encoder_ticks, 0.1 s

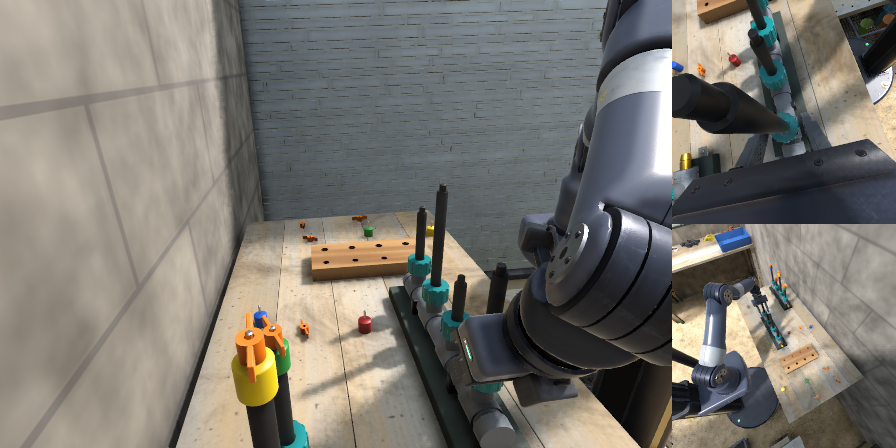R joints -50 63 50 -22 94 -37, 451 346 95, 1 -56 -83, -100 -3 0, 49. Torso joints 514. Base. Camera 628 636 401, -7 -92 -39, -99 10 -4
1475,2764,2618,1803,3113,1623,49,514,0,0,2048

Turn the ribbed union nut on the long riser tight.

1438,2694,2759,1705,2956,1459,49,514,0,0,2048
